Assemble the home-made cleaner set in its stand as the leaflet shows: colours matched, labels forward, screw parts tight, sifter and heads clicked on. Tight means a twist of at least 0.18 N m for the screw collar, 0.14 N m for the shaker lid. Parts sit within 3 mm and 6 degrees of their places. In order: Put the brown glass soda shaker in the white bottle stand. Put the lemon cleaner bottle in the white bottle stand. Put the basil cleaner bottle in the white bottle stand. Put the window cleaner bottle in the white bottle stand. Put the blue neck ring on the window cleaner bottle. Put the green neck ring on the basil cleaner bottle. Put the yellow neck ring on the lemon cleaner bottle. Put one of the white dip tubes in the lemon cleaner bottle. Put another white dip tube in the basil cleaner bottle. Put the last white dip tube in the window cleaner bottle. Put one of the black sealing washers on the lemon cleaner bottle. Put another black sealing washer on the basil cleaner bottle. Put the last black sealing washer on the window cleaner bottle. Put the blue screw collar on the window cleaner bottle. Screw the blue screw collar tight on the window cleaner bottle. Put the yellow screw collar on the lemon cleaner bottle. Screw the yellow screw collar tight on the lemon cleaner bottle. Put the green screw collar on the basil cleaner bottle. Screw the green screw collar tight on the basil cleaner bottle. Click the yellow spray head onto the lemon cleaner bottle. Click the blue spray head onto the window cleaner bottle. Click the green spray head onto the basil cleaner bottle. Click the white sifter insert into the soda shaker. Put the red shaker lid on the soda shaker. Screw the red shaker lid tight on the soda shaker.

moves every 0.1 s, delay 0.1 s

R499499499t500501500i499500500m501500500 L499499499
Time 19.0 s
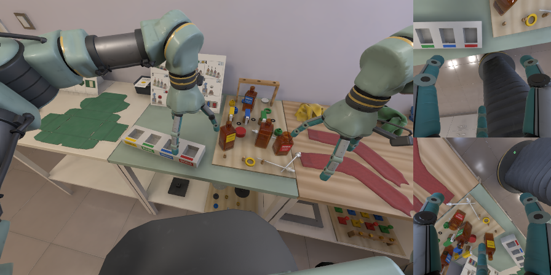C547 R579588319500600500401500486142t500418647i571541647m429541647e635554286 L488586337500600500599500515142t500582647i571459647m429459647e423533312 E492547

R500503507500501500500t500505500i496498500m504498500 L490498497
R501510520500502500500t500506500i495497500m505497500 L476497496
R502519538500504500500t500511500i490494500m510494500 L457495493
R503526553500506500500t500510500i491494500m509494500 L442494491
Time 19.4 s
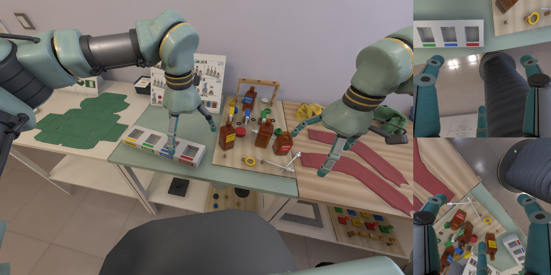C547 R579591325500600499401499487133t500426647i564537647m436537647e634555288 L483586336500600500599500515142t500582647i571459647m429459647e417533310 E492547

R505531563501507499500t500508500i491495500m509495500 L431493489
R506534567501508499500t500506499i491495499m509495499 L427493488
R506534566501507499500t500505500i491495500m509495500 L426493487500499500500
R506532562501507500500t500506500i490494500m510494500 L427493485
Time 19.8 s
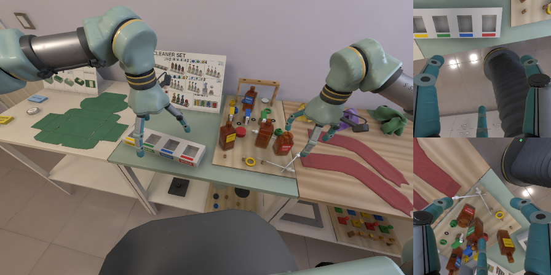C547 R582601345500600499400500495108t500436647i553530647m447530647e629560296 L461584333500600500599500515142t500582647i571459647m429459647e399531300 E492547

R505528554501506500500t500507500i490494500m510494500 L428493481500497500500
R505523545501505499500t500508500i490494500m510494500 L429494477500496500500
R503517535501504499500t500508500i490494500m510494500 L430494473500494500500
R502512525t500508500i490494500m510494500 L431495469499492501500
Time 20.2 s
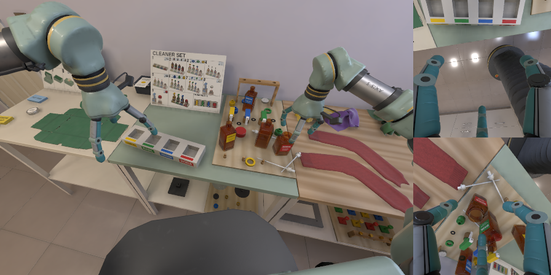C547 R583610361500600499400500501084t500445647i541523647m459523647e622564304 L439582326501600501598499519142t500582647i571459647m429459647e381531285 E492547

R501507516502502500500t500508500i496498500m504498500 L433495466499490501500
Rt500508500i495498500m505498500 L435496462499489501500
R500500502501501500500t500512500i497498500m503498500 L438496458500487500500
Rt500502500i495497499m505497499 L440497454500486500500
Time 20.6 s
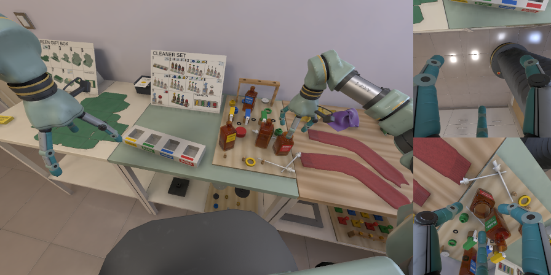C547 R584612366500600500400500503067t500456647i534520647m465520647e620565306 L418581315500600500595500530142t500582647i571459647m429459647e368533266 E492547

Rt500509498i485491496m515491496 L443498451500484500500
Rt500502500i498499500m502499500 L445498449500483500500
Rt500511498i491495498m509495498 L448498447500482501500
Rt500501501i507504502m493504502 L450499446499482501500
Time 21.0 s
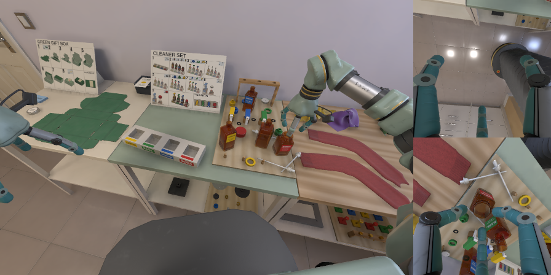C547 R584612366500600500400500503051t500462646i527515646m473515646e620565306 L400581300500600501589499547142t500582647i571459647m429459647e360539244 E492547

L457499451499483501500
L465499459499486500500
L476499472499490500500
L487499484
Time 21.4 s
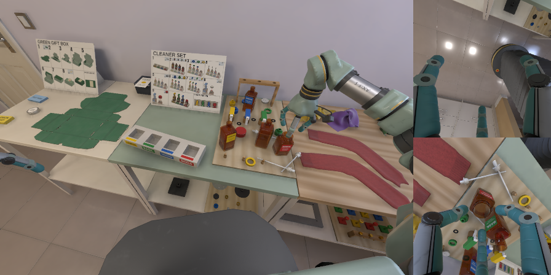C546 R584612366500600500400500503059t500463647i532519647m468519647e620565307 L388581286501600501580499561142t500582647i571459647m429459647e357547227 E492547

hold
hold
hold
hold
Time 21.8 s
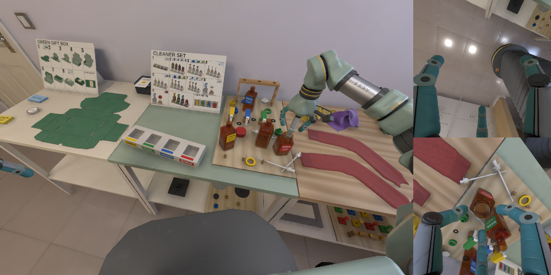C547 R584612366500600500400500503059t500462647i532519647m468519647e620565307 L386581284500600500578500562142t500582647i571459647m429459647e357547226 E492547

hold
hold
R500498499 L500498498
R501497498 L500497498
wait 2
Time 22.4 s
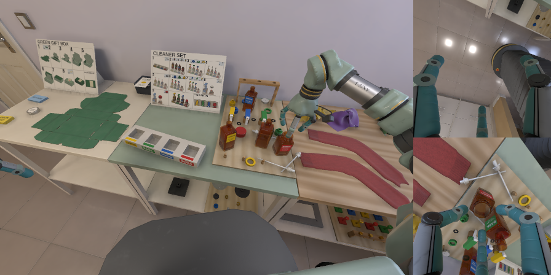C547 R584611366500600500400500503059t500462647i532519647m468519647e620564307 L386581284500600500578500562142t500582647i571459647m429459647e357547226 E492547

R500499499
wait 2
R500510500
R500521500
R500529500
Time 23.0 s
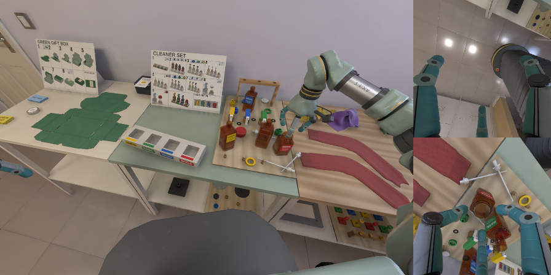C547 R584614366500600500400500503059t500462647i532519647m468519647e620566307 L386581284500600500578500562142t500582647i571459647m429459647e357547226 E492547

R501530500
R501521499
hold
hold
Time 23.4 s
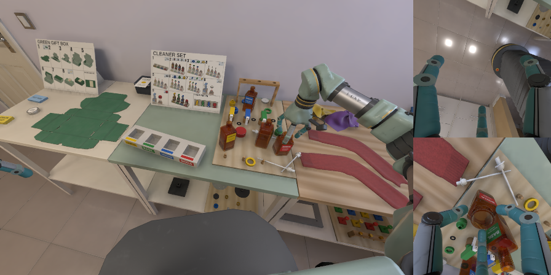C547 R584622366500600500400500503059t500462647i532519647m468519647e620570306 L386581284500600500578500562142t500582647i571459647m429459647e357547226 E492547

hold
R500499499
Rt500505500i496498500m504498500
Ri495497500m505497500
Rt500505500
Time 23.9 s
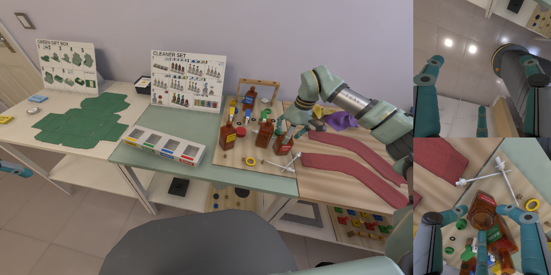C547 R584622366500600500400500503055t500465647i531518647m469518647e620570306 L386581284500600500578500562142t500582647i571459647m429459647e357547226 E492547

Rt500505500i495497500m505497500
Rt500505500i495497500m505497500
Rt500505500i495497500m505497500
Rt500501500i495497500m505497500
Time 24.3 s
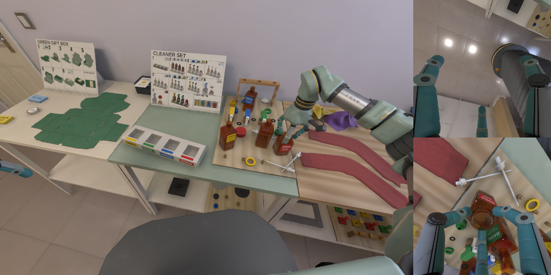C547 R584622366500600500400500503043t500471647i525515647m475514647e620570306 L386581284500600500578500562142t500582647i571459647m429459647e357547226 E492547

Ri500500499m502499500
Rt500509497i489494496m510494496
Rt500518493i479488490m520489490
Rt500518493i479487490m520488490
Ri480488490m519489490
